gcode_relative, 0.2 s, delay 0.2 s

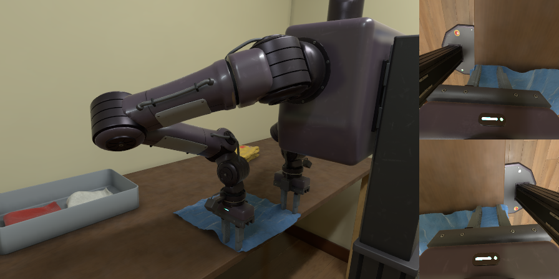R 211 -144 814, -3 2 -100, -100 1 3, 33. L 220 145 814, -2 -2 -100, 100 -2 -2, 35. Base. Camera -200 659 1271, 69 -68 -25, -70 -71 2

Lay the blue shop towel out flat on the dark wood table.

T1 G91 G1 X-0.6 Y0.0 Z0.3 A-0.1 B0.1 C0.0 S28.6
T2 G91 G1 X0.0 Y0.0 Z0.0 A0.0 B0.0 C0.0 S34.6
